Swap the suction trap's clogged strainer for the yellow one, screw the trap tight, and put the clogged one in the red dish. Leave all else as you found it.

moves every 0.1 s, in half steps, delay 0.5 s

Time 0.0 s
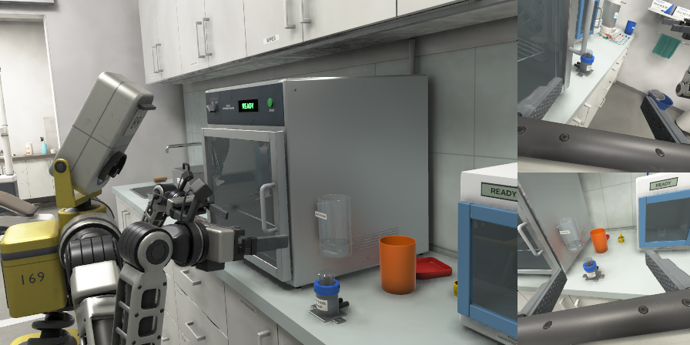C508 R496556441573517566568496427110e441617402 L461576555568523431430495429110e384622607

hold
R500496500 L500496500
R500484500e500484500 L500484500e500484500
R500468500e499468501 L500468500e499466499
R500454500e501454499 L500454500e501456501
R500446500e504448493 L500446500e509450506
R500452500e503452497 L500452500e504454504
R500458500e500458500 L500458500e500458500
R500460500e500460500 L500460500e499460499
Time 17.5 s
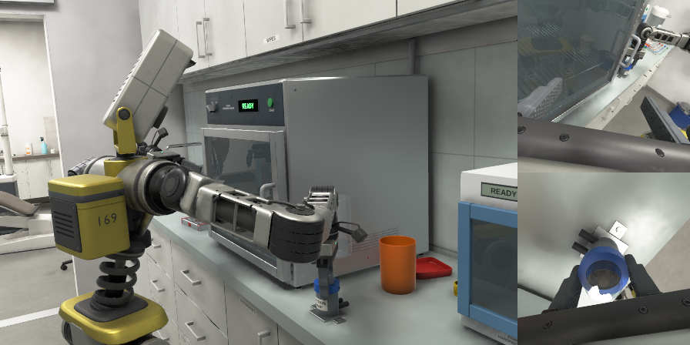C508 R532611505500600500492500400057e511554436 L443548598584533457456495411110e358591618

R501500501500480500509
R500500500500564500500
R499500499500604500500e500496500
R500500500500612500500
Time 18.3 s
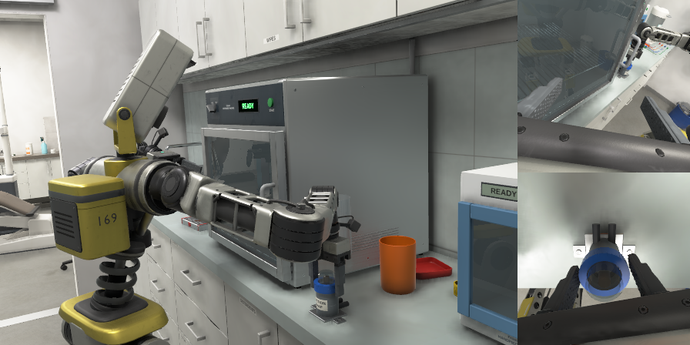C508 R532610505500600500548500412066e511554436 L443548598584533457456495411110e358591618

R500500500500612500500
R500500500500610500500
R500500500500610500500
R500500500499596501460e503498503
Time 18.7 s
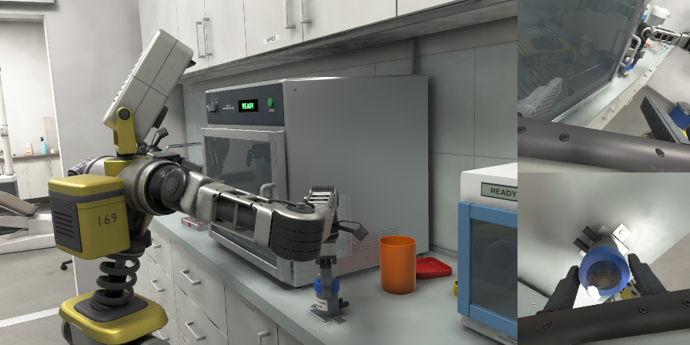C508 R532610505500600500467500406066e511555436 L443548598584533457456495411110e358591618

R500500500499518501460
R500500500500436500460
R500500500500396500490
R500500500500388500490e501490499
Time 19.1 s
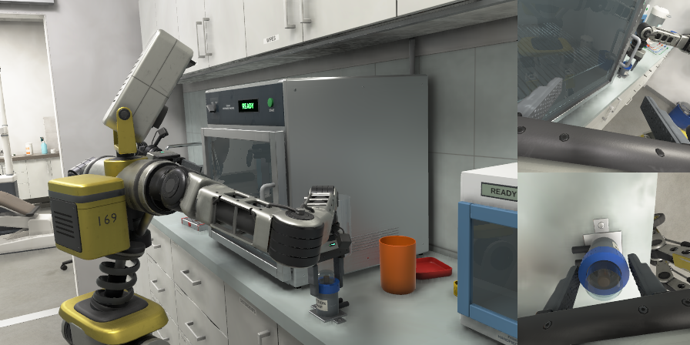C508 R532610505500600500408500461066e511557436 L443548598584533457456495411110e358591618

R500500500500388500490
R500500500500390500500
R500500500501390501500
R500500500501388501500
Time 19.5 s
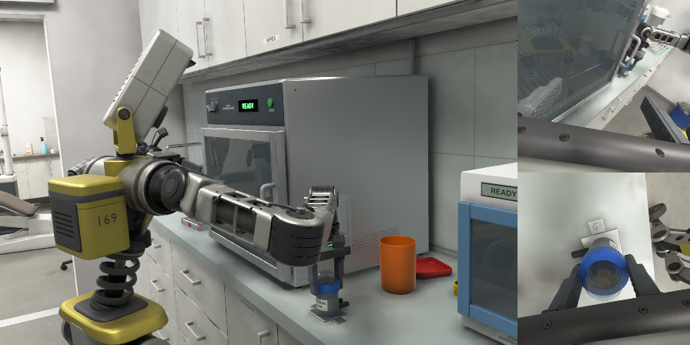C508 R532610505500600500421500439057e511556436 L443548598584533457456495411110e358591618

R501500501500388500500
R501500501500388500500e503490500
R501500501501390501500
R501500501500404500510
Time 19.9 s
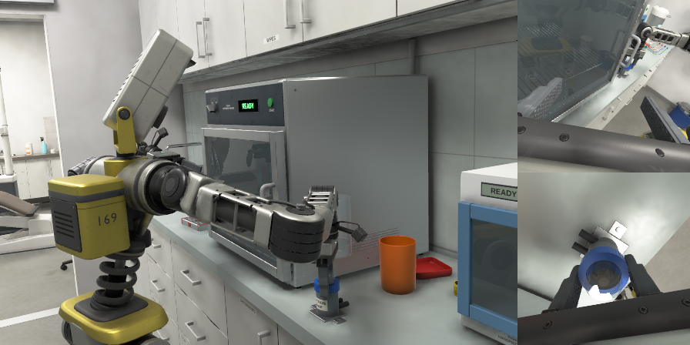C508 R532610505500600500491500400057e511555436 L443548598584533457456495411110e358591617

R501500501501482499509
R500500500500564500500e499504499
R500500500501604501500e499500499
R500500500500612500500
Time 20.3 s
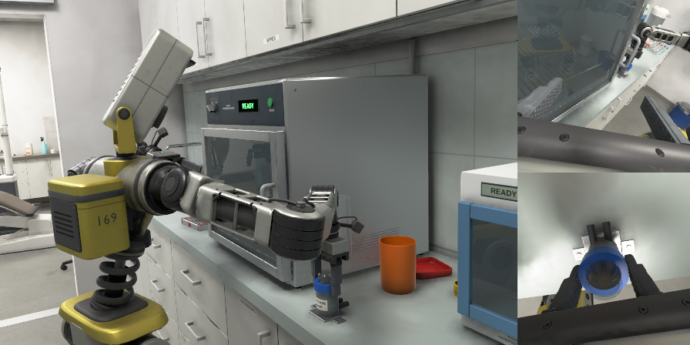C508 R532610505499600499568500427057e512554436 L443548598584533457456495411110e358591617

R500500500500612500500
R500500500500610500500
R500500500500610500500
R500500500500610500500e500500500
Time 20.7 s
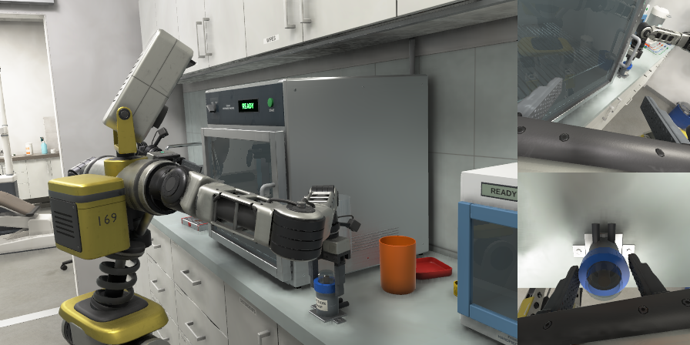C508 R532610505500600500548500412066e512554436 L443548598584533457456495411110e358591617

R499500501500610500500
R497500500499612501500
R500500500499612501500
R501500499500596500460
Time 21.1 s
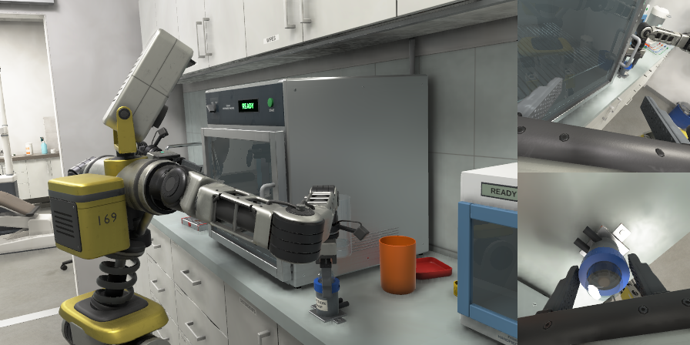C508 R532610505500600500467500406066e511555436 L443548598584533457456495411110e358591617

R500500500500518500460
R500500500500436500490
R500500500500396500490
R500500500500388500490
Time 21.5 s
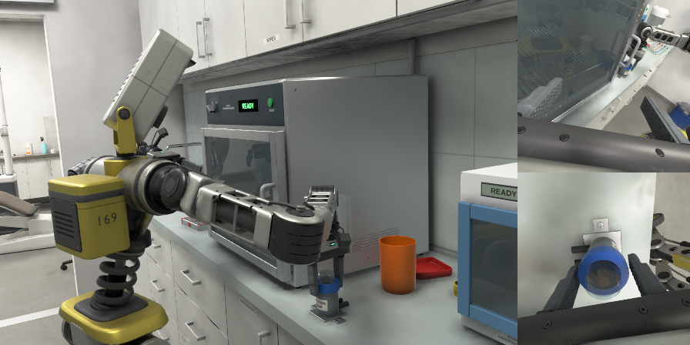C508 R532610505499600500408499461066e511556436 L443548598584533457456495411110e358591617

R500500500501388499500e500494500
R500500500500390500500
R500500500500390500500
R501500501503388500500
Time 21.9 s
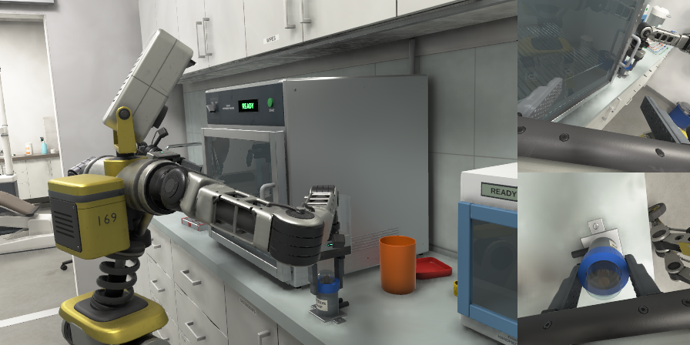C508 R532610505499600500420499439058e511556436 L443548598584533457456495411110e358591617

R501500501501388501500
R501500501501390501500
R501500501503390500500
R501500501503396500500e499496499
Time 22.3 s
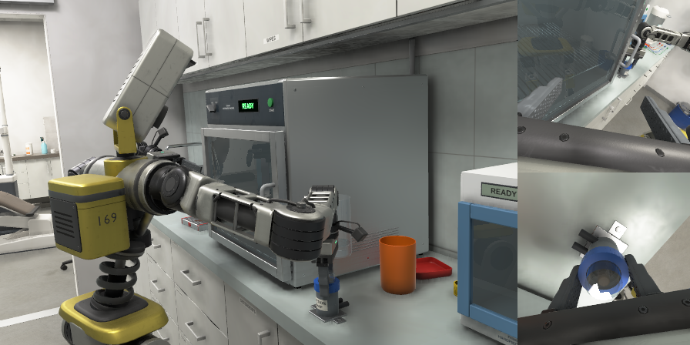C508 R532610505500600499491499400058e512554436 L443548598584533457456495411110e358591617

R501500501501434501500
hold
hold
R500500503501500501500
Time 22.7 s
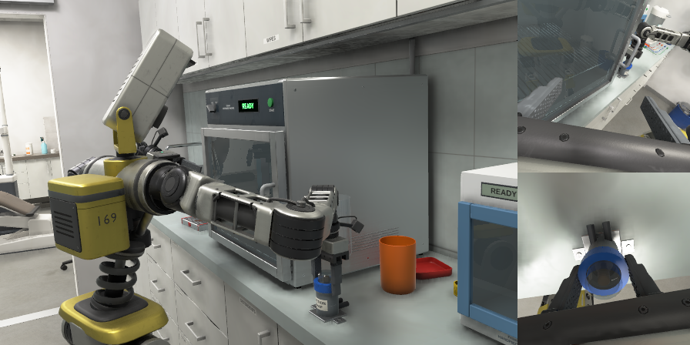C508 R532610505500600499568500427058e512554436 L443548598584533457456495411110e358591617

R500500503501508501510
R500500503501546501508
R500500500500588500500
R499500499500608500500
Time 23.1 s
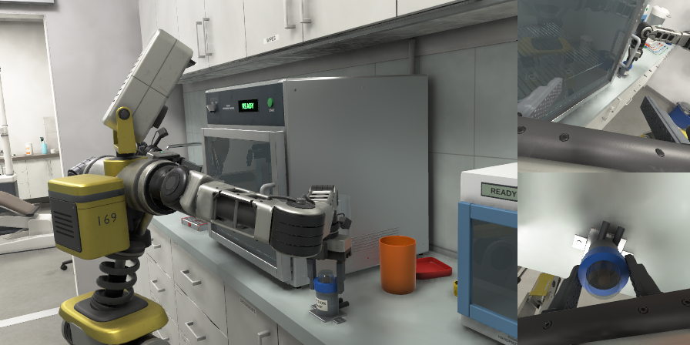C508 R532610505500600499586500450057e512552436 L442548598584533457456495411110e358591617

R500500500500612500500
R500500500500612500500
R500500500500610500500
R500500500500610500500e500502500
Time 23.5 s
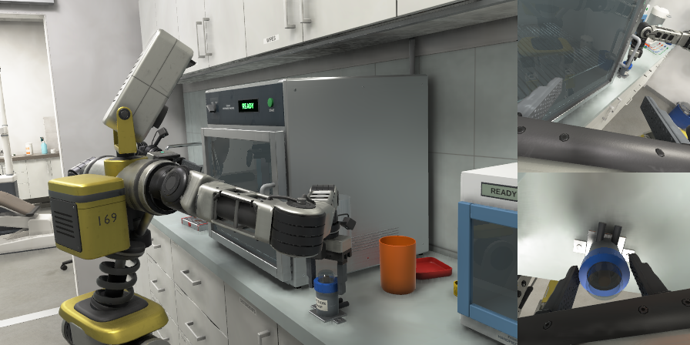C508 R532610505500600500565500424065e512553436 L443548598584533457456495411110e358591617

R500500500500610500500
R500500500500610500500
R500500500500612500500
R500500500499612501500e501500501
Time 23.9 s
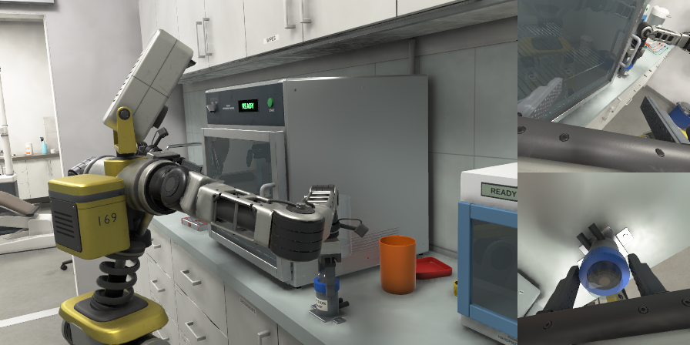C508 R532610505500600500487500401065e511555436 L443548598584533457456495411110e358591617

R500500500499596501460
R500500500500518500460
R500500500500436500460
R500500500500396500490
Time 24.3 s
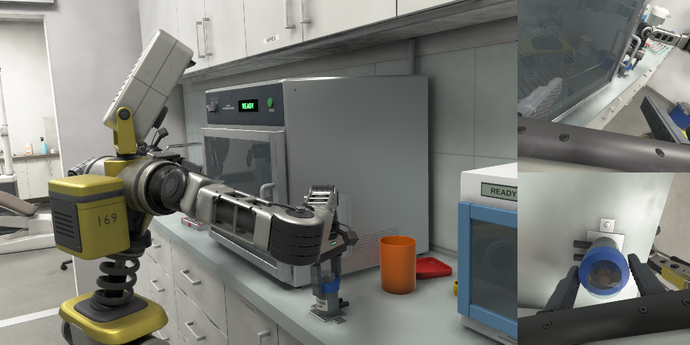C508 R532610505500600500418500443065e511556436 L443548598584533457456495411110e358591618

R500500500501388499490e500490497
R500500500500388500490
R500500500500388500500
R500500500503390500500
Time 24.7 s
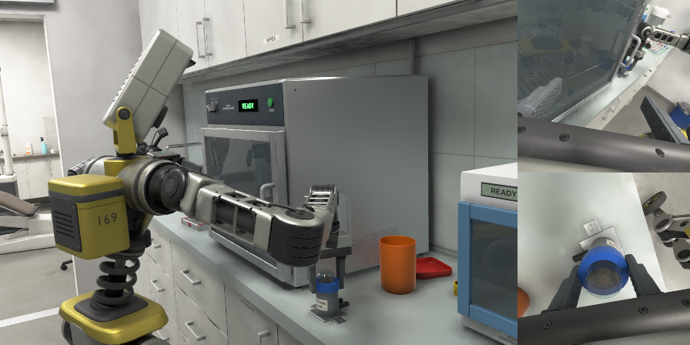C508 R532610505499600500410499457058e511556436 L443548598584533457456495411110e358591617

R501500501501390501500
R501500501501388501500
R501500501503388500500
R501500501503390500500
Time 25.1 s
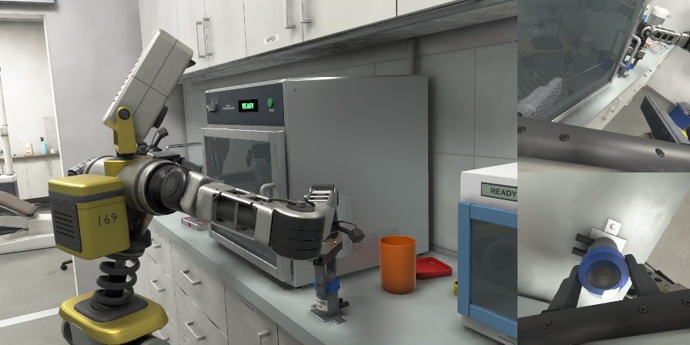C508 R532610505500600499472499404058e512554436 L443548598584533457456495411110e358591617

R501500501501404501510
R501502501501482501508
R500502503503564500500e497502497
R499500501500604500500
